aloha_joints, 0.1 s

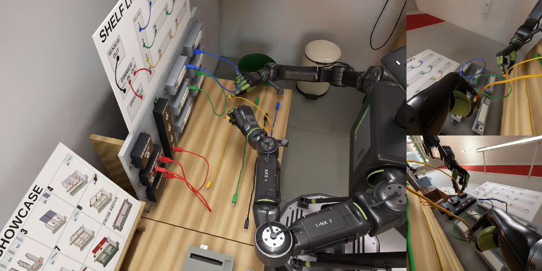R joints 19 49 -19 85 156 -47 -118, 545 -244 87, 67 62 -40, 4 51 86, 1, tips 17 36 125, 16 59 126, 7 45 62, -10 43 55, -22 42 50. L joints 85 36 -93 118 3 -35 56, 512 -53 176, 70 -34 -63, -19 76 -62, 1, tips 15 -36 124, 16 -58 126, 7 -45 62, -10 -44 55, -22 -42 50. Torso joints 347. Base. Camera 365 675 1066, 20 -56 -80, -96 -28 -5
[1.483, 0.627, -1.617, 2.062, 0.052, -0.615, 0.978, 0.01, 0.015, -0.036, 0.124, 0.016, -0.058, 0.126, 0.007, -0.045, 0.062, -0.010, -0.044, 0.055, -0.022, -0.042, 0.050, 0.328, 0.858, -0.335, 1.489, 2.721, -0.818, -2.065, 0.01, 0.017, 0.036, 0.125, 0.016, 0.059, 0.126, 0.007, 0.045, 0.062, -0.010, 0.043, 0.055, -0.022, 0.042, 0.050, 0.347, 0.000, 0.000, 0.000]

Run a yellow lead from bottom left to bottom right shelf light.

[1.482, 0.627, -1.617, 2.062, 0.051, -0.615, 0.978, 0.00, 0.017, -0.051, 0.119, 0.018, -0.042, 0.120, 0.006, -0.045, 0.062, -0.010, -0.044, 0.055, -0.022, -0.042, 0.050, 0.356, 0.903, -0.414, 1.488, 2.823, -0.800, -2.134, 0.00, 0.018, 0.052, 0.119, 0.019, 0.043, 0.120, 0.006, 0.045, 0.062, -0.010, 0.044, 0.055, -0.022, 0.042, 0.050, 0.347, 0.000, 0.000, 0.000]
